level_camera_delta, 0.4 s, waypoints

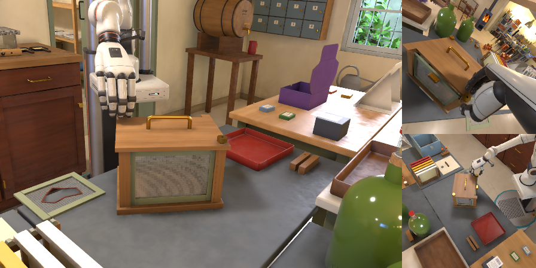R -214 333 977, 0 100 1, 42 1 -91, 42, tips 21 35 176, 30 98 178, 5 99 178, -18 99 173, -39 101 155. Base. Camera 1282, 3 38 92, 100 -8 0

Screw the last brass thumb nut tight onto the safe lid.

R498500500499455499499t500500500i500501500l500500500 B500500500
